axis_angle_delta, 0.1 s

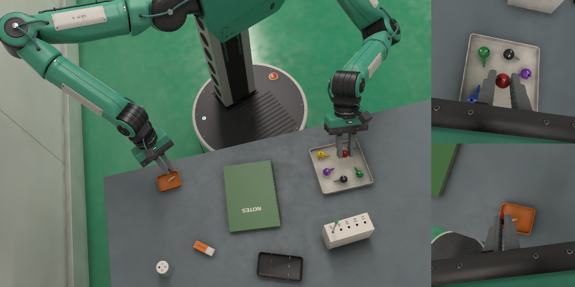R 390 -482 80, 42 7 -91, 9 -100 -3, 5. L 641 -22 67, 52 -33 -79, -39 -91 12, 22. Camera 977 -469 1216, -45 12 -89, 51 85 -15

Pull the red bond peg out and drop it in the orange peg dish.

right position: -0.6 -1.8 -2.6; rotation: -0.90 -0.08 0.42 1.3; gripper: 0.0
left position: 0.1 -0.1 -0.6; rotation: 0.47 -0.76 -0.46 6.6; gripper: 0.0
